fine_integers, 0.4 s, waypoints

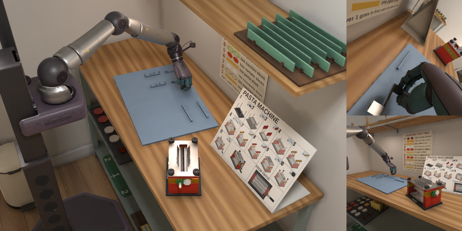R 682 85 61, 0 0 -100, 1 -100 0, 12, tips 15 31 124, 23 59 125, 6 58 125, -10 41 57, -21 41 52. Base. Camera -104 -1370 1290, 33 68 -65, 89 -45 -1
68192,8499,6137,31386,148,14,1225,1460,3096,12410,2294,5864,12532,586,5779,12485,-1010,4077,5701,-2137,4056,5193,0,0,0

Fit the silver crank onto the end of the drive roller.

65882,3721,8478,31474,1481,24,56,1750,5661,11410,2114,4656,12095,531,4631,11951,-999,4256,5578,-2132,4148,5101,8,-34,-6
